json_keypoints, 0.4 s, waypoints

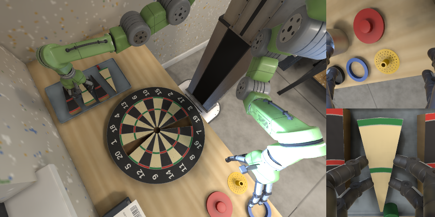R 647 -294 35, 0 0 -100, 100 -9 0, 31, tips 18 -23 146, 18 24 146, -18 19 145, -18 -18 145. L 375 428 170, 30 24 -92, -42 -83 -35, 126, tips 18 74 147, 18 -74 147, -18 -74 147, -18 74 147. Base. Camera 600 197 741, -27 -24 -93, -78 62 7
{"right": {"points": [647.1, -294.0, 155.4, 621.2, -291.9, 35.5, 672.0, -296.3, 35.3], "thumb": [18.4, -22.8, 146.5], "index": [18.4, 24.1, 146.3], "middle": [-18.4, 18.6, 145.0], "ring": [-18.4, -18.0, 144.9]}, "left": {"points": [338.9, 399.7, 280.4, 344.5, 367.3, 143.8, 406.2, 489.2, 195.6], "thumb": [18.4, 74.0, 146.6], "index": [18.4, -74.1, 146.5], "middle": [-18.4, -74.1, 146.5], "ring": [-18.4, 74.1, 146.5]}, "base": [0.0, 0.0, 0.000]}

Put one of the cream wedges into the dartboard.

{"right": {"points": [631.2, -268.4, 206.5, 613.4, -268.2, 86.5, 649.4, -268.6, 86.5], "thumb": [18.4, -13.4, 143.8], "index": [18.4, 11.6, 142.7], "middle": [-18.4, 12.7, 142.9], "ring": [-18.4, -12.2, 142.8]}, "left": {"points": [338.8, 399.8, 280.4, 344.4, 367.3, 143.8, 406.1, 489.2, 195.5]}, "base": [-0.2, -0.2, 0.000]}
